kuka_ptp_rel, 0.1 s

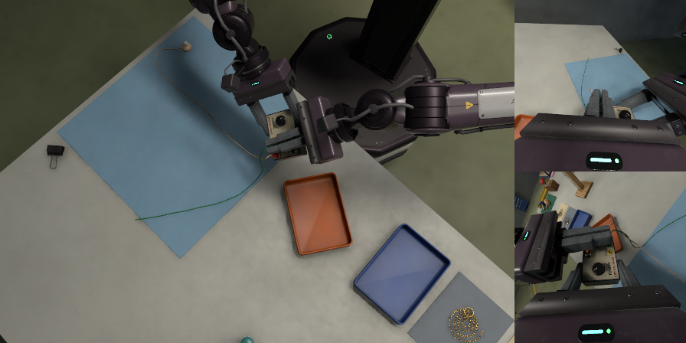R joints 56 43 -69 97 -45 0 -76, 538 -12 152, 24 72 -65, 50 -67 -55, 60. L joints 67 44 -89 101 -17 -16 -91, 591 -1 170, 56 -62 -54, -65 -74 18, 4. Torso joints 739. Camera 882 152 1060, -25 -16 -95, -57 82 1

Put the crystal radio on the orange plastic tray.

R: GRIP(49.6)
L: PTP_REL {A1 0.04, A2 -0.10, A3 0.03, A4 -0.04, A5 -0.07, A6 -0.04, A7 0.05}
L: GRIP(0.4)
